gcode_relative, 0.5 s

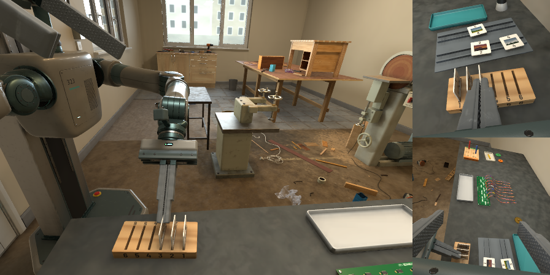R 483 -507 1172, 84 -5 -54, 0 -100 9, 128. L 544 -472 854, 3 -79 -62, -100 -4 0, 1. Camera 630 -757 1180, -1 90 -44, 100 3 3

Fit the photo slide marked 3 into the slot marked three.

T2 G91 G1 X0.5 Y-0.3 Z0.0 A0.0 B0.0 C0.0 S16.0
